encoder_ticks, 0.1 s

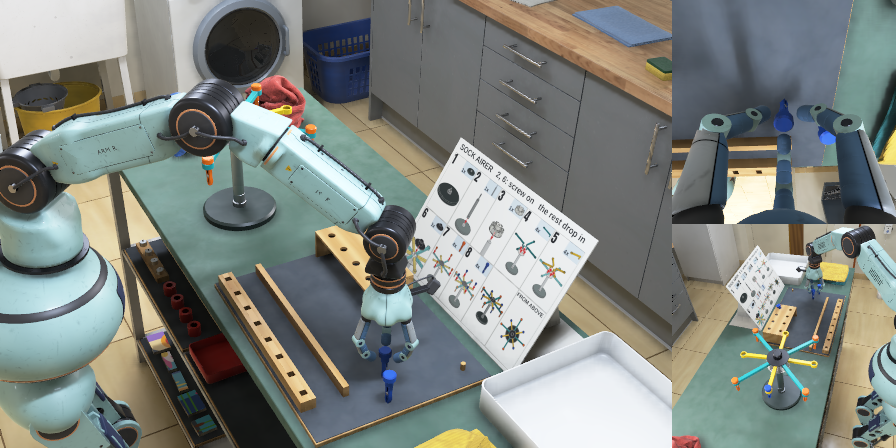R joints 43 57 64 4 55 77, 464 -447 80, 1 0 -100, -55 -84 -1, 36, tips 0 -26 146, 22 13 147, -23 13 147. Torso joints 315. Base. Camera -159 -1459 1158, 38 73 -56, 89 -46 0
2543,2696,2778,2098,2679,2927,36,0,-26,146,22,13,147,-23,13,147,315,0,0,2048

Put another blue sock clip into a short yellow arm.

2543,2696,2778,2098,2679,2927,30,0,-22,146,17,10,147,-18,10,147,315,0,0,2048
